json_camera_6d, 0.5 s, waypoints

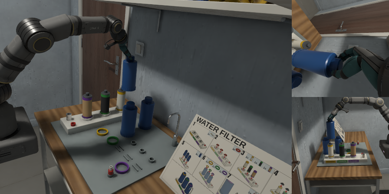R -82 -206 1012, 50 73 47, -24 -40 88, 35, tips 13 16 104, 20 64 105, 6 64 105. Base. Camera 608, 12 -91 -39
{"arm": {"position": [-0.082, -0.206, 1.012], "rotation": [-0.833, 0.553, 0.025, -0.242, -0.404, 0.882], "gripper": 0.035, "thumb": [0.013, 0.016, 0.104], "index": [0.020, 0.064, 0.105], "middle": [0.006, 0.064, 0.105]}, "base": [0.000, 0.000, 0.000]}

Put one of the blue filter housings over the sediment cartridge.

{"arm": {"position": [-0.119, -0.225, 1.070], "rotation": [-0.763, 0.632, -0.135, -0.470, -0.400, 0.787], "gripper": 0.021, "thumb": [0.014, 0.035, 0.100], "index": [0.019, 0.053, 0.103], "middle": [0.005, 0.054, 0.102]}, "base": [0.000, 0.000, 0.000]}
